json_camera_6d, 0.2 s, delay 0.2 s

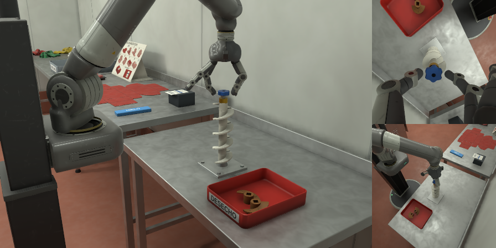R 137 -126 1247, 0 94 34, -99 -4 12, 52, tips 0 -39 176, 30 124 157, 0 37 178, -30 123 159. Camera 610, -1 -94 -33
{"arm": {"position": [0.137, -0.126, 1.247], "rotation": [-0.130, 0.332, -0.934, -0.991, -0.043, 0.123], "gripper": 0.052, "thumb": [0.000, -0.039, 0.176], "index": [0.030, 0.124, 0.157], "middle": [0.000, 0.037, 0.178], "ring": [-0.030, 0.123, 0.159]}}

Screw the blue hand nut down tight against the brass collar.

{"arm": {"position": [0.136, -0.126, 1.248], "rotation": [-0.159, 0.332, -0.930, -0.987, -0.052, 0.150], "gripper": 0.045, "thumb": [0.000, -0.032, 0.176], "index": [0.030, 0.124, 0.157], "middle": [0.000, 0.030, 0.178], "ring": [-0.030, 0.125, 0.156]}}
